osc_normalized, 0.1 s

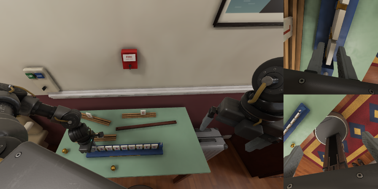R 363 -151 494, 0 0 -100, -18 -98 0, 110. L 277 401 84, 1 -2 -100, -93 -38 0, 24. Head 20 45. Camera 146 28 813, 66 24 -71, 34 -94 0

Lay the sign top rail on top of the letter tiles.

[0.000, 0.000, 0.000, 0.000, 0.000, 0.000, -1.00, 0.065, -0.051, 0.081, 0.000, 0.000, 0.000, 0.56, 0.000, 0.000]
